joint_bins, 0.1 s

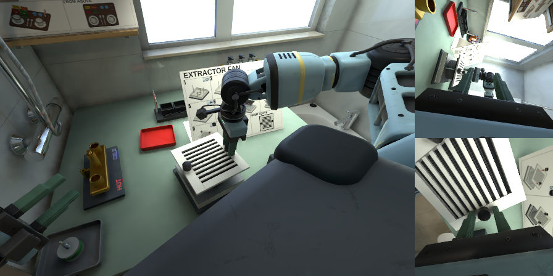R joints 120 71 -120 118 -90 77 159, 374 -368 123, 0 0 -100, 92 -40 0, 40. L joints 64 54 -75 123 -101 -1 -104, 423 41 230, 40 -92 1, 0 1 100, 45. Torso joints 508. Base. Head -39 43. Camera 91 -52 558, 57 -46 -69, -63 -78 0

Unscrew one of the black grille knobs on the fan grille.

128 128 128 128 128 128 128 0 128 128 128 128 128 128 128 104 128 128 128 128 128 128
